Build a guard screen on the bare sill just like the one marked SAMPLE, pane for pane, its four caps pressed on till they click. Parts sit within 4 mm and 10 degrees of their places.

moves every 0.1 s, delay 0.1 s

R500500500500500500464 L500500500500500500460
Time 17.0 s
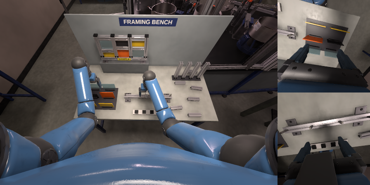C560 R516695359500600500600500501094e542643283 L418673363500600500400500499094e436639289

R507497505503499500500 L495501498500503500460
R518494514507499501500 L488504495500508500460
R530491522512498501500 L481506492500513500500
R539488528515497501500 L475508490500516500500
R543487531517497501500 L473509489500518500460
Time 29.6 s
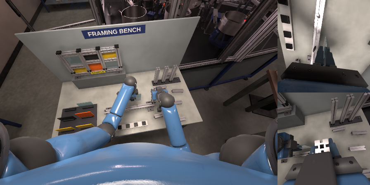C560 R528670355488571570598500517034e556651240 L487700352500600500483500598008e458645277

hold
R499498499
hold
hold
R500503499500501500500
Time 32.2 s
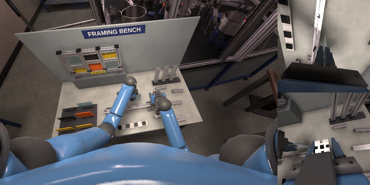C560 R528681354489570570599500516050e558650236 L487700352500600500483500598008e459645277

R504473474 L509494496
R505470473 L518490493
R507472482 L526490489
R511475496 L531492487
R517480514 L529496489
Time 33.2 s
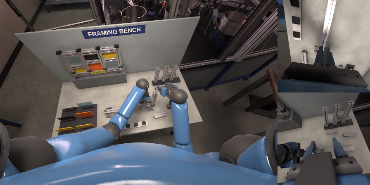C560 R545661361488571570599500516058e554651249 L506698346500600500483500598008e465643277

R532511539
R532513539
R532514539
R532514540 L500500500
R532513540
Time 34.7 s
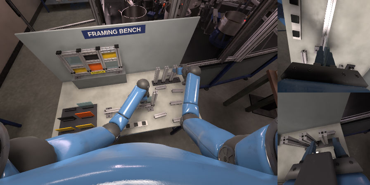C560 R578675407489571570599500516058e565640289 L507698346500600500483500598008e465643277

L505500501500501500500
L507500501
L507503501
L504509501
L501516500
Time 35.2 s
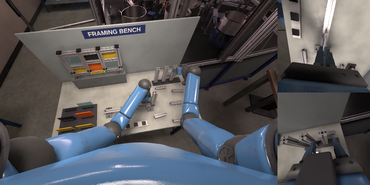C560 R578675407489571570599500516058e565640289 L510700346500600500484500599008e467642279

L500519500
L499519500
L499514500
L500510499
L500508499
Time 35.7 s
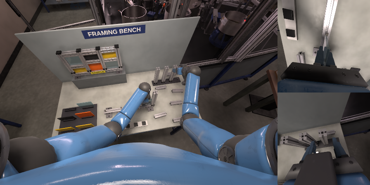C560 R578675407489571570599500516058e565640289 L509709346500600500484500599008e467642279

L500507500
hold
hold
hold
R498508509500499500500 L500499499500500500517
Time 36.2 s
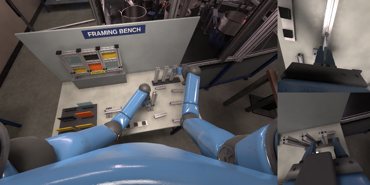C560 R578675407489571570599500516058e565640289 L510712346500600500484500599008e467642279

R497517518
R496523523 L500499500
R495525525500499501500
R496521521
R498515515500500500466 L499497500
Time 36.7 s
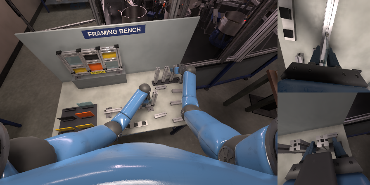C560 R576687419487571570598501518058e566632301 L510711346500600500484500599025e467642279

R499508508 L500485499
R499503503 L500472499
L500463499
L499460499500500500506
L493466499
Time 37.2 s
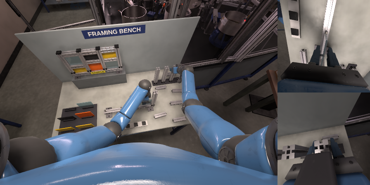C560 R575689421487571570598500518035e567630305 L509696346500600500484500599025e467643279

L484475497
L469484494
R500498500 L456489491
R499489500 L449494490
R499477501501500500500 L447498489
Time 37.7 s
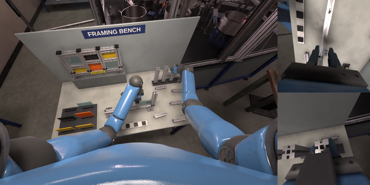C560 R575688421487571569598501518034e566630304 L491687342500600500484500599031e458646271

R497468505505500500500 L447501489
R493463510510500501500 L447502489
R482463514512500502500 L447503489
R471464517513500502500 L447504490
R461468513513500502500 L447505491
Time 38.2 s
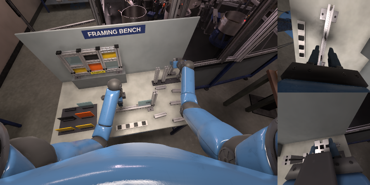C560 R567669428486558580598500518034e563633302 L461688337501600500484500599031e448650261

R454473506511500502500 L446505491
R452479497508500501500 L446505491
R452482490507500501500 L447505490
R452486483505500501500 L447504490
R453489479503500501500 L447503490
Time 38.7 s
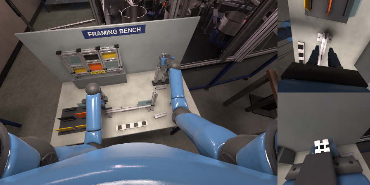C560 R541658425485545588598499517034e553638293 L432691331501600500484500599031e445651255

R455492475 L447503490
R457494472 L447503491
R459496468499500500500 L447504491
R461498466498500499500 L448503490
R463500463497500499500 L454503491
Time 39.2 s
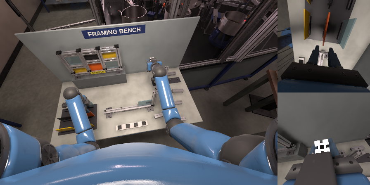C560 R518655408485545588599499517034e546644281 L403692326501600500484500599031e440650257

R465502460496500500500 L462503493
R468504458495500500500 L476506496
R471506457494499499500 L490508498
R474507455493499499500 L497505499
R476509454492500499500 L500501500500499500500
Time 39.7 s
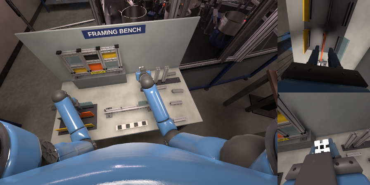C560 R500657385486554583599500517034e544648268 L392695324500600500484500599031e437650259

R479510452492500498500
R481512451492500498500 L500500500
R484514450491500499500
R488515451491500499500
R494514459493500499500
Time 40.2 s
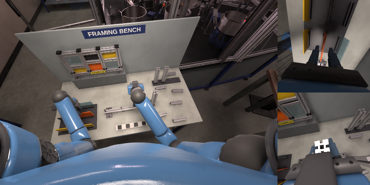C560 R491664357488567573599500516034e547650256 L392696324501600500483500599031e437650259

R499513469495500499500
R505513483496499499500
R509512495
R507508500
R503503500
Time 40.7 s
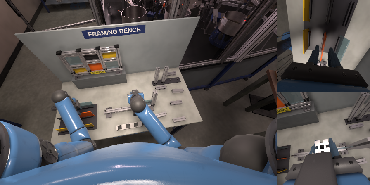C560 R493670349488571570599500517034e551651251 L392695324500600500483500599031e437650259

R501500500
hold
hold
R502499500500501501500
R505499500
R506500500500501500500
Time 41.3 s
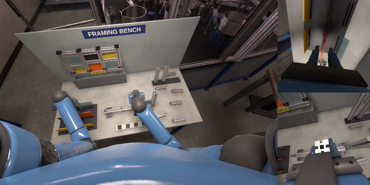C560 R494670349488571570599501516034e552651250 L392696324500600500483500599031e437650259

R506501500
R504504500
R502507500
R501510500
R500509500
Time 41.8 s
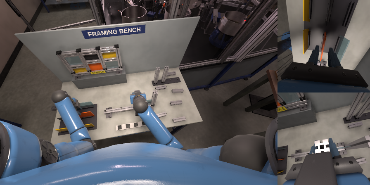C560 R496674349489571570599500516034e553651249 L392695324500600500483500599031e437650259

R500505499
R500501499
hold
hold
R499508500 L500513499
R499516500 L500527499
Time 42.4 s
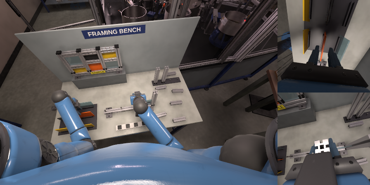C560 R496676349489571570599500516034e553651249 L392696324500600500483500599031e437650259

R500515499 L501536499500500501500
R500510499500500500516 L501539500
L500534499
R500499500 L500525499501500500468
L500514500
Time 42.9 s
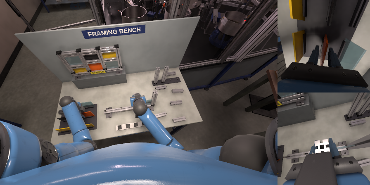C560 R496682349489571570599500516042e553651248 L392715324500600500483500599031e438650258

L500505500
L500501500
R501498498
R502490490
R503481481500500500508
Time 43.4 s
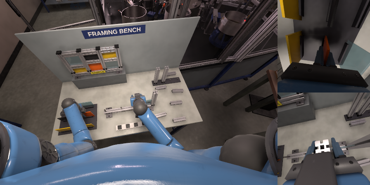C560 R496681349489571570599500516050e554651247 L392718324500600500483500599009e438650258

R504475475
R505471473 L500498500
R509473482 L500489500
R514477495 L501480500
R522480511 L508480500
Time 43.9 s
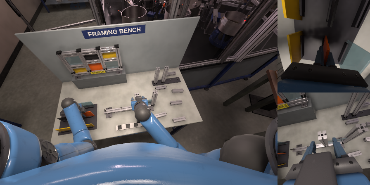C560 R500667338489571570599500516058e559651242 L392715324500600501483499599008e438650258

R529483524 L517485500
R533489533 L530486501
R534496537 L542486501
R535502538 L548486501
R535505538501500500500 L551485502
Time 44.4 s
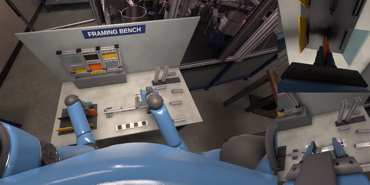C560 R516661353489571570599500516058e554651247 L408706324499600500483499599008e444651251

R535509537 L551485504
R534511537500500500500 L550486506
R534512538 L550487508
R534513538 L551488510
R533513537 L550490513
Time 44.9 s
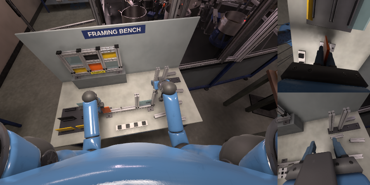C560 R536666374488571570599501516058e553650260 L436698327499600500483499599008e446651249

R534512537 L550492515
R534511538 L550494517
R533509538 L549496519
R529507535 L545499519
R524506530 L539502517
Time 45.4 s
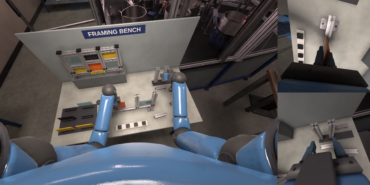C560 R554672395488571570599501516058e557646278 L463695336499600500483500599008e449650260

R514506522 L529506512500500499500
R505506513 L519509506
R500503505 L509507502
L503502500
hold
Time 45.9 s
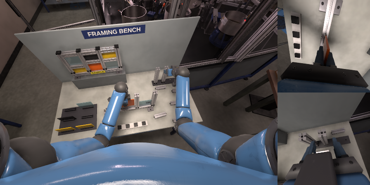C560 R560675404488571570599500516058e558643284 L474698340500600500483500599008e452649264

R499500500500499500500
hold
hold
L502500501
L505500502499501500500
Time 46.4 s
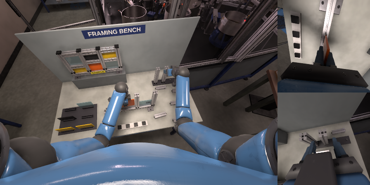C560 R559675404488571570599500517058e558643284 L475698340500600500483500599008e452649264

L506500501
L506503501
L504510500
L501516500
L500519500
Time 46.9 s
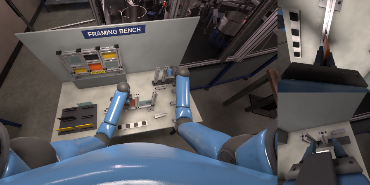C560 R559675404488571570599500517058e558643284 L477702341500600499484501599008e453649266

L500519500
L500515499
L500510499
L500508500
L500507500
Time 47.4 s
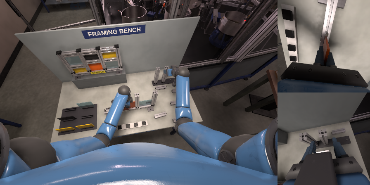C560 R559675404488571570599500517058e558643284 L477710341500600499484501599008e453649265

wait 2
L500500500
hold
R500501501 L500500500500500500517
R499508508 L500499500
R497516517
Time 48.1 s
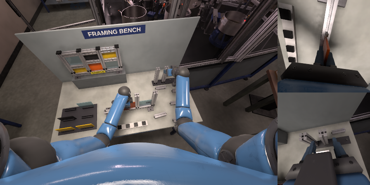C560 R559676405488571570599500517058e558642286 L477712341500600499484501599008e453649266

R496522523 L499499500
R495525525
R496521521
R497515515500500499466 L500497500
R498508508 L500487499
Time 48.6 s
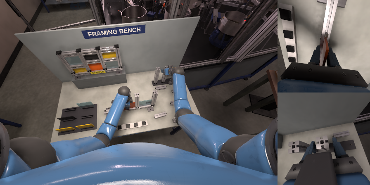C560 R557688416488571569599500517058e558636297 L477711341500600499484501599025e453649265

R499503503 L500476499
L500467499
L500462500500500500506
L497466500500502500500
L492474499500504500500
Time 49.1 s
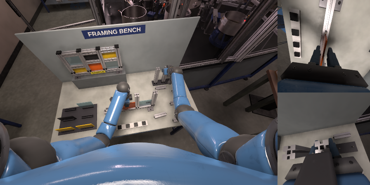C560 R557689418488571570599500517034e558635299 L477695341500600500484500599025e453649266

L482483497500506500500
R500499500 L472490495499509500500
R500490499 L465500493499511500500
R500481498 L463511492500511500500
R500478494500501500500 L467520491501510500500
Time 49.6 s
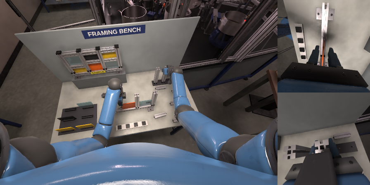C560 R557686418488571570599500517034e558636297 L463690338501600499500501600031e449650261

R500480486500503500500 L474524491501509500500
R498479475500505500500 L484521493500507501500
R495477465500507500500 L491515495500504501500
R491476461500508500500 L496507498
R485477461500508500500
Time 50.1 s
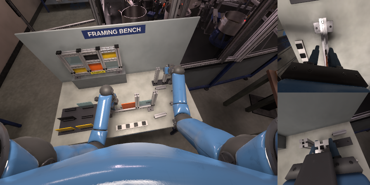C560 R555675405495571570600500508034e555644283 L453701335500600500513500599031e447650256

R479480462500508500500
R475484463499507500500 L500499499500501500500
R472489463500507500500
R471494463501507500500 L500500500
R473498464501506500500
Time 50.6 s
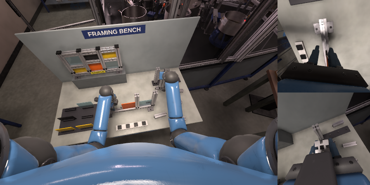C560 R543666384505572570600499493034e551649266 L453701335500600500514500599031e447650256

R476500467500505500500
R482501476501503501500
R488501485501502501500
R494501493
hold
